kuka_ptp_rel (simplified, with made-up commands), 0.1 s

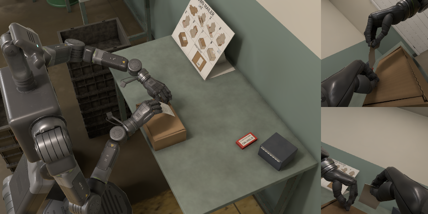R joints 2 13 -40 112 -72 -27 87, 461 0 182, 83 34 -44, 47 0 88, 0, tips 15 42 124, 21 52 125, 4 52 124, -12 47 121, -28 50 109. L joints 50 39 -69 80 -51 32 97, 518 63 90, 25 -48 -84, -21 82 -53, 0, tips 13 -48 121, 21 -52 126, 4 -52 126, -13 -51 122, -28 -75 109. Torso joints 355. Base. Camera 71 -1004 1415, 25 60 -76, 91 -41 -3

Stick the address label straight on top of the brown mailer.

L: SET_thumb({thumb_x 0.0, thumb_y 3.2, thumb_z 1.7})
L: SET_index({index_x 1.0, index_y -1.6, index_z 1.7})
L: SET_middle({middle_x 0.1, middle_y -1.0, middle_z 0.8})
